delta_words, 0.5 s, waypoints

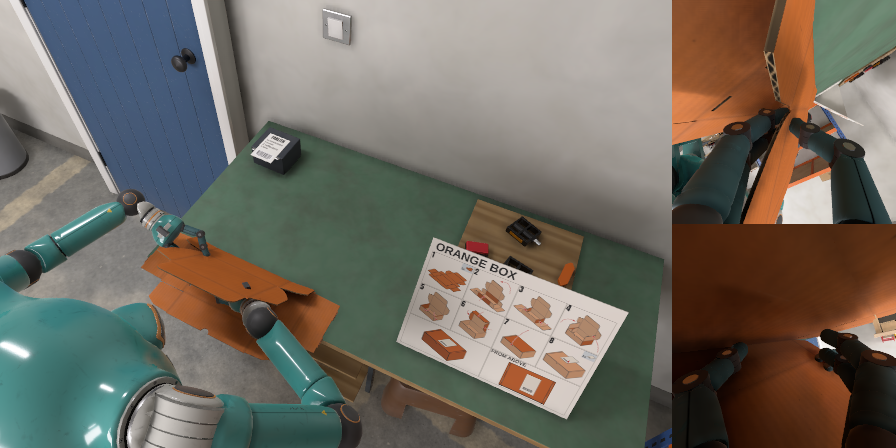R -256 1136 688, -41 51 76, -91 -18 -38, 80, tips 0 -50 146, 12 48 147, -12 48 147. L -350 1098 747, 78 44 -43, 62 -55 57, 0, tips 0 13 143, 12 0 146, -12 -2 145. Base. Camera 1161, 1 79 62, 100 -1 0

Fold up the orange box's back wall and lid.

R left 7 down 4 near 12 tipnear 1 cw 1 close 1t500502500i500500499m500500500 L down 5 near 1 tipleft 1t500479490i500519488m500519489 B500500500
